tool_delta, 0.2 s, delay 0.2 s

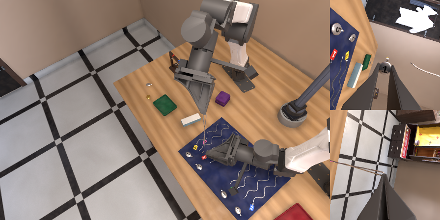R 28 490 311, -33 59 -74, -21 -81 -55, 1. L 45 779 299, -88 16 45, -16 -99 2, 18. Camera 1682, -13 83 54, 99 15 0

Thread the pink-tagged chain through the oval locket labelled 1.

R500500500500500500499 L498507503499500500499
